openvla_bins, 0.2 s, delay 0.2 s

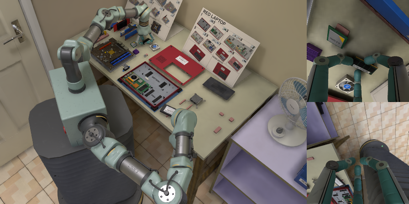R 108 211 1290, -1 62 79, -100 -2 0, 13, tips 0 -15 146, 13 7 146, -13 7 147. L -60 -387 1988, -2 61 79, -31 -75 58, 31, tips 0 25 132, 19 -10 131, -21 -13 132. Base. Camera 2136, 1 -61 -79

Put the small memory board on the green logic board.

128 128 128 128 128 128 25 128 128 128 128 128 128 128 128 128 127 151 100 128 129 129 29 128 128 128 128 128 129 127 129 128 128 128 128
